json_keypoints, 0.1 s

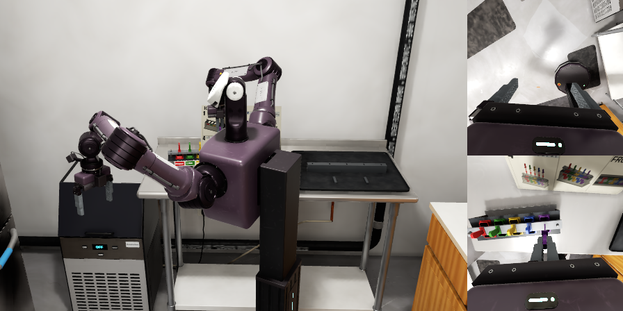R 427 -493 236, 0 -3 -100, -83 -56 2, 6. L 413 356 279, 0 6 -100, -9 -99 -6, 110. Base. Camera -601 1302 1067, 43 -80 -42, -88 -47 0
{"right": {"points": [427.4, -488.6, 356.3, 437.8, -485.4, 236.1, 416.1, -500.2, 236.7]}, "left": {"points": [412.6, 348.5, 398.3, 407.1, 291.4, 274.5, 418.2, 420.6, 282.6]}, "base": [0.0, 0.0, 0.000]}

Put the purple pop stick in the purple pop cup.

{"right": {"points": [427.8, -489.8, 334.9, 436.0, -488.6, 214.7, 419.2, -500.0, 215.2]}, "left": {"points": [413.2, 347.4, 397.6, 407.2, 290.0, 273.9, 419.0, 419.2, 281.7]}, "base": [0.2, -0.1, 0.000]}
